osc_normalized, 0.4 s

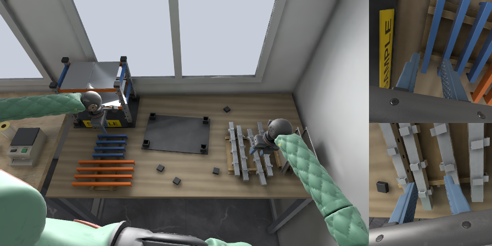R 632 -525 114, 4 23 -97, 12 -97 -23, 40. L 703 224 110, 0 0 -100, -99 -10 0, 32. Base. Camera 51 -285 1107, 58 9 -81, 11 -99 -3

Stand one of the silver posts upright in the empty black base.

[0.049, -0.071, -0.040, -0.213, 0.033, 0.073, 0.26, 0.000, 0.000, 0.000, 0.000, 0.000, 0.000, 0.42, 0.000, 0.000, 0.000]
